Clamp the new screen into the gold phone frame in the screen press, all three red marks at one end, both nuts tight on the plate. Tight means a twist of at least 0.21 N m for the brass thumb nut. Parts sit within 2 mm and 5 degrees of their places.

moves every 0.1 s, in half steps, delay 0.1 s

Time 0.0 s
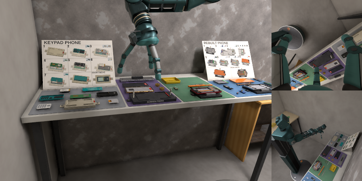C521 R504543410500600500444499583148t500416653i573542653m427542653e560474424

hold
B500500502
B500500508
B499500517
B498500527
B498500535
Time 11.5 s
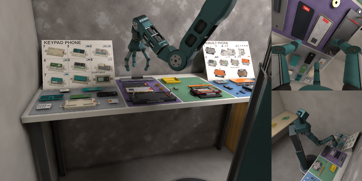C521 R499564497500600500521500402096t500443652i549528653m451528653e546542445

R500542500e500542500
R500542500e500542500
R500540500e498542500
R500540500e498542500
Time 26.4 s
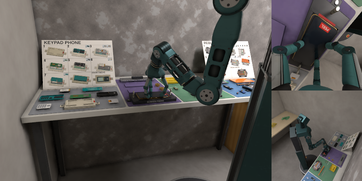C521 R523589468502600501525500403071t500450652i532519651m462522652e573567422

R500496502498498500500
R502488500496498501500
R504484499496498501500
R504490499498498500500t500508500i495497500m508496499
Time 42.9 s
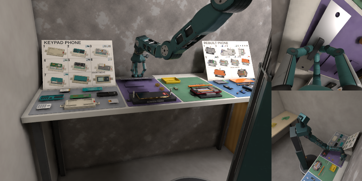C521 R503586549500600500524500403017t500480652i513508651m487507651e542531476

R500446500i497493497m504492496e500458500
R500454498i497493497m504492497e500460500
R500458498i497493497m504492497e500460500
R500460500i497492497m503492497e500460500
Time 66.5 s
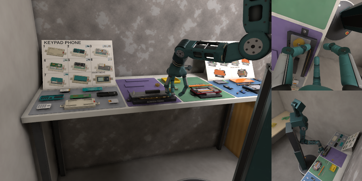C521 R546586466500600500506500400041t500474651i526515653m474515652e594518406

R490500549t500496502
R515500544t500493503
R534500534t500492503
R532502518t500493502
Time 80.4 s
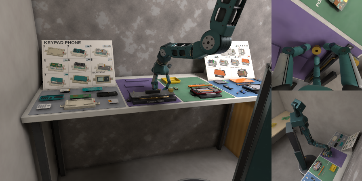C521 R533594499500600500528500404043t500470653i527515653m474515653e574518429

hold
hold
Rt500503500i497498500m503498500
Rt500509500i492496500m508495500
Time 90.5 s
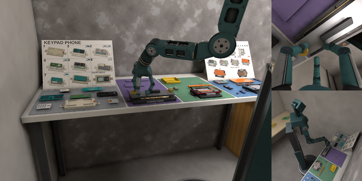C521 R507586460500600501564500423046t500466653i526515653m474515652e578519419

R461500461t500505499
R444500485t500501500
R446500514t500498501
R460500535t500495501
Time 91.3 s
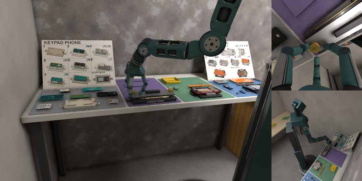C521 R498586464500600500565500424045t500467653i526515653m474515652e569518423

R543500491
R535500470t500502499
R513500456t500503499
R492500451t500507498
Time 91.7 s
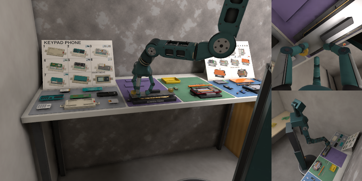C521 R507586460500600501564500423047t500465653i526515653m474515652e578519419

R461500461t500506498
R443500483t500502500
R445500512t500499501
R458500535t500496502
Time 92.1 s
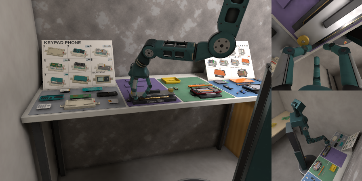C521 R499586456500600500564500423039t500476650i526515653m474515652e572519421

R484500548t500493502
R506500548t500491502
R515502534t500493502
R509500514
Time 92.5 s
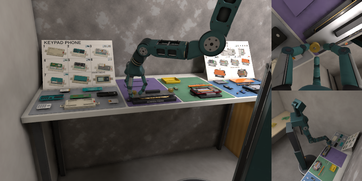C521 R497586463500600500565500424045t500468653i526515653m474515652e569518423

R500498502t500500501
Rt500502499
Rt500503499
Rt500502499
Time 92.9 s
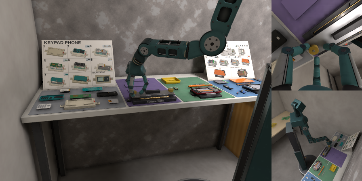C521 R498586464500600500565500424045t500468653i526515653m474515652e569518423

hold
R500500500
hold
R498500498
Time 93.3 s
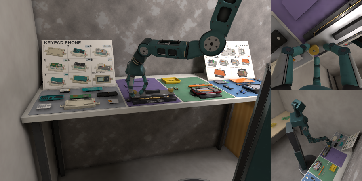C521 R498586464500600500565500424044t500469653i526515653m474515652e569518423

Rt500501500
hold
R511500502
R529500504
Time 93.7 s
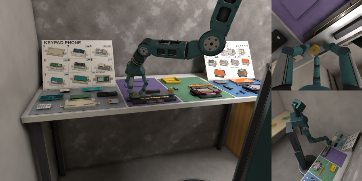C521 R498586464500600500565500424044t500469653i526515653m474515652e569518423

R540500498
R543502481t500503499
R531502463
R511502447t500507498
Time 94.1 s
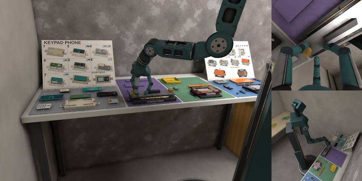C521 R505586463500600501564501423047t500464654i526515653m474515652e575519421

R479502449t500508498
R450500468t500505499
R442500496
R452502525t500498501
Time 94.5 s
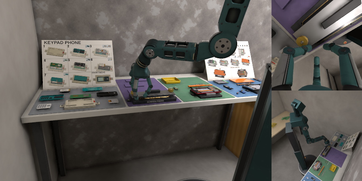C521 R500586455500600500564501423040t500475651i526515653m474515652e573519420

R476502542t500496501
R501500545t500496501
R522498538t500495501
R540498522t500497501
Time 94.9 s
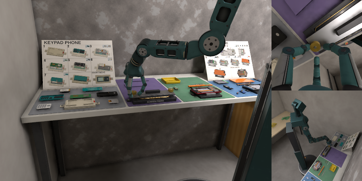C521 R498586464500600500565500424044t500469653i526515653m474515652e569518423

R546500503
R541502483
R529502465t500504499
R511502448t500506498
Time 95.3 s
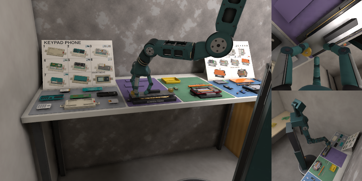C521 R506586462500600501564501423048t500464654i526515653m474515652e576519420

R494502444t500507498
R479500451t500507498
R468500474
R452502496t500499500
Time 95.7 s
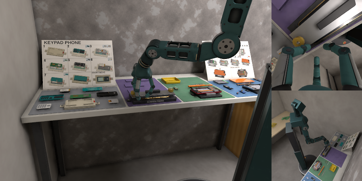C521 R504586453500600501564501423042t500472652i526515653m474515652e577519419

R448500517t500498501
R461498537
R480498549500492500500
R500500555500476500500
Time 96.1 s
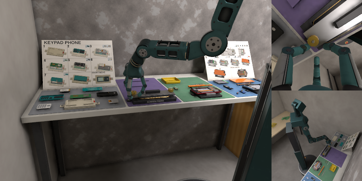C521 R495586460500600500566500425044t500470652i526515653m474515652e568518423

R508500545500470500500
R505498523500474502500
R501498506500484502500
hold
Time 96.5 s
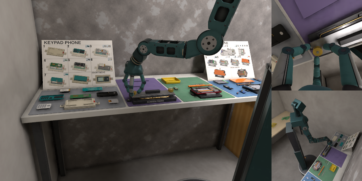C521 R496586466500600500579500438044t500470652i526515653m474515652e568518425

hold
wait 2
R502500500
R504502499
hold
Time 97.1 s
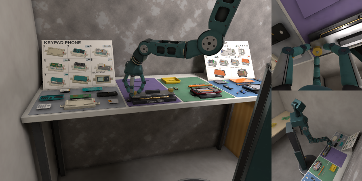C521 R496586466500600500579500438044t500470652i526515653m474515652e568518425

hold
hold
Rt500506500i495497500m505497500
Rt500511500i490494500m509495500
Rt500512500i489494500m510494500
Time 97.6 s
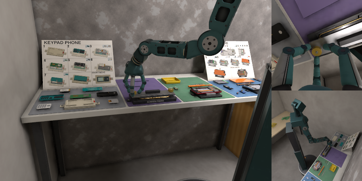C521 R497587466500600500579500438038t500473653i524514653m476514652e568518424

Rt500503500i496498500m505497500
Rt500507496i490494494m509495495
Rt500518490i478487485m521488486
Rt500524486i472483479m527485481
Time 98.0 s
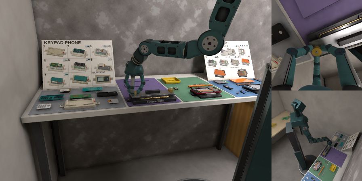C521 R497587466500600500579500438023t500480652i517510652m483510651e568518425

Rt500519490i478487485m521488487
R500496498500512500500t500518491i478487486
R500496498500538500500
R500498498500558500500t500519490i477486485m522487486
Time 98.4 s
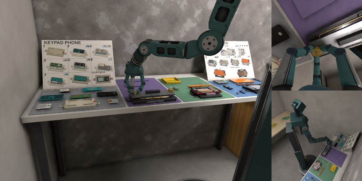C521 R497587466500600500574500433022t500480651i517510651m483510651e568518424

R500496498500568500500t500522488i474484482m525485483
R500496498500578498500t500524487i471483479m528483480
R500498498500588498500t500525485i470482477m529483478
R500498498502596500500i470482477
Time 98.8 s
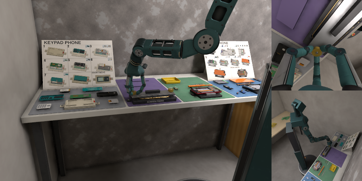C521 R497587466500600499523499403022t500481651i516509651m483510651e561517425

R500496498502604500500
R500496498500610498500
R498496498500610498500
R498496498500610498500t500522488i473484481m527484481
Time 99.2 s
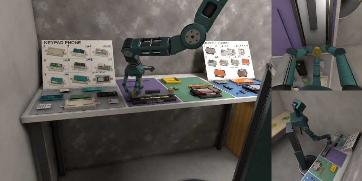C521 R497587466499600500448500415022t500481651i516509651m483510651e548512429

R498496498500610498500t500524486i470482477m529482478
R498496498500612498500
R498496500500612498500
R498496500498612500500i470482478m530482478
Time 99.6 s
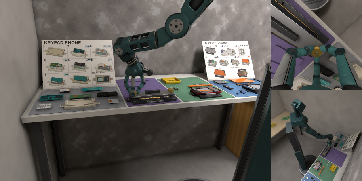C521 R497587466500600501402500478021t500481651i516509651m483510651e535502438

R498494502498612500500
R498494502500588498500
R501496504500546498500
R501496504498516500500
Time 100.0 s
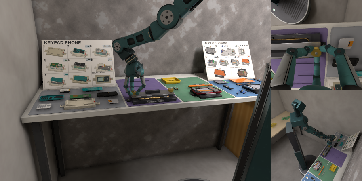C521 R496587465500600501406500535022t500481651i515509651m482510651e531497444

hold
hold
R502496502500544500500
R501496504500586500500
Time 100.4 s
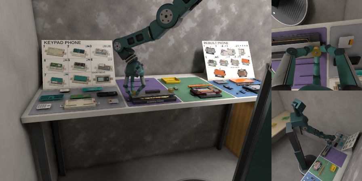C521 R496587466500600501411499545022t500480651i515509651m483510651e531497446

R502496502498604500500i472484479m530482478
R503496497498604500500t500527485m528482478
R498498498500604502500i469482477m527483479
R500498502500604500500t500523487m530481478
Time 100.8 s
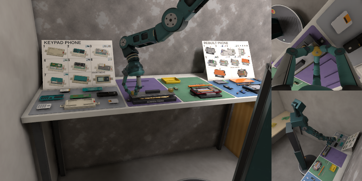C521 R496587466500600500455500590022t500482650i517510651m482510651e537500448

R502498502498604500500m531481477
R502500498498604500500t500525486i471483479m530481477
R498498500500604502500i469482478m528482479
R500500500500598500500i469482477m529482478
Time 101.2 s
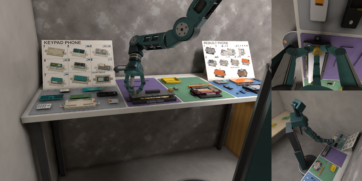C521 R496586466500600500536500593022t500482650i516509651m482510651e551510442

R504500499500564500500
R500500498500528502500i471483479m530481478
R498500498500508502500i470482478m529482478
R498500500m528482479
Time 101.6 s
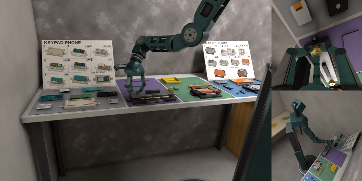C521 R497586466500600500560500580021t500482650i518510651m484509651e556513439

Rt500518491i475485484m522486485
Rt500506497i491495496m508495496
Rt500499500i500500501m500500501
Rt500499500i501500500m499501500
Rt500498500i501500500m499501500
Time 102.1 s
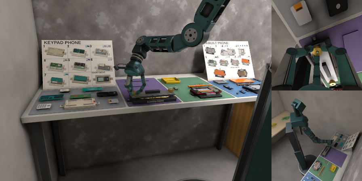C521 R497586466500600500560500580024t500481651i519511652m483510651e557513439

Rt500498500i501501499m499501499
Rt500494500i505503500m495503500
Rt500492500i506503500m493504500
Rt500493501m493504501
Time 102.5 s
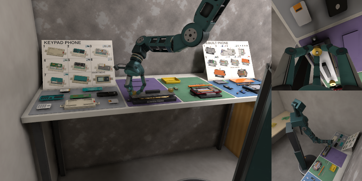C521 R496586466500600500561500579033t500476651i522513652m479512651e557513439

Rm496502501
R500498500
R500486500
R502472502500498500500
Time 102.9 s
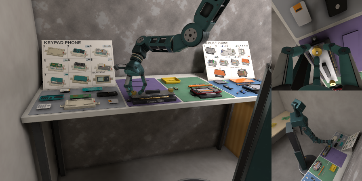C521 R496586466500600500561500579043t500470652i525515652m474515652e557513439

R515466503
R532468507500496500500
R562478513500496500500
R584488521500494500500
